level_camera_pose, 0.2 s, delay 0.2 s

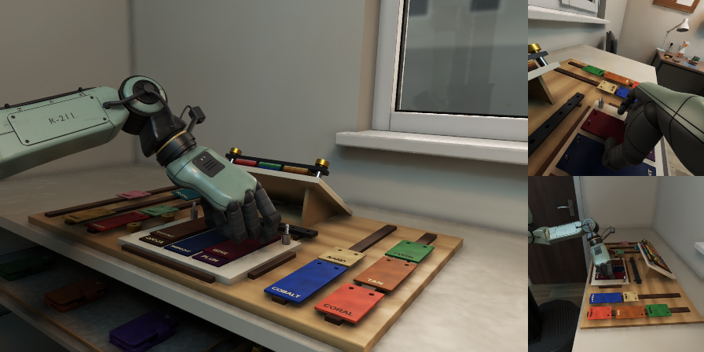R -26 233 670, 23 93 30, 81 -1 -59, 35, tips 21 19 135, 21 94 136, 8 52 89, -13 48 79. Camera 277, 0 20 98, 100 -3 0
R494558417523593530581499441035t500500500i500500500m500500500r500500500

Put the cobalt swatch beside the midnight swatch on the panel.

R501552409523593530581499441035t500500501m500500499
